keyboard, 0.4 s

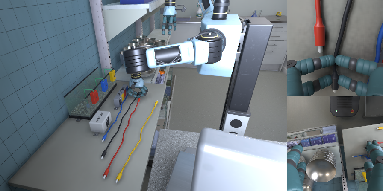R 142 220 1110, 0 100 0, -36 0 -93, 112, tips 19 -66 131, 19 66 131, -19 66 131, -19 -66 131. L -63 565 924, 0 100 -3, -98 0 20, 0, tips 19 7 108, 19 -7 108, -19 -11 107, -19 11 107. Base. Camera 1465, -2 51 86, 100 5 0

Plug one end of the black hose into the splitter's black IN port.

L> a1 r22 s4 q2
